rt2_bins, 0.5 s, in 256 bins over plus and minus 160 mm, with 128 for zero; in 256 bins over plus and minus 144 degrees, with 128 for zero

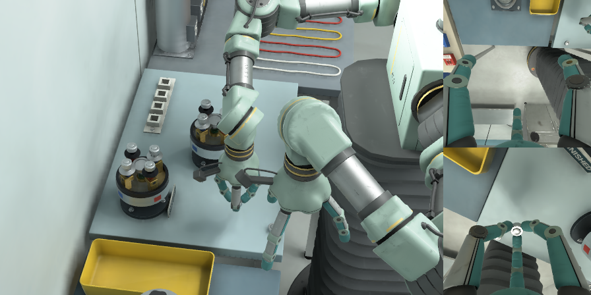R 427 124 73, 0 0 -100, -5 -100 0, 18, tips 0 -17 146, 14 8 146, -15 9 146. L 329 412 329, 0 0 -100, 45 -89 0, 142, tips 0 82 147, 71 -41 147, -71 -41 147. Base. Camera 429 1178 1266, 2 -71 -70, -100 -5 2

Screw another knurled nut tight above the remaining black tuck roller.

0 140 76 172 128 128 165 249 128 128 128 128 128 128 128 128 128 128 128 128 128 128 128 0 128 128 128 128 128 128 128 128 128 128 128 128
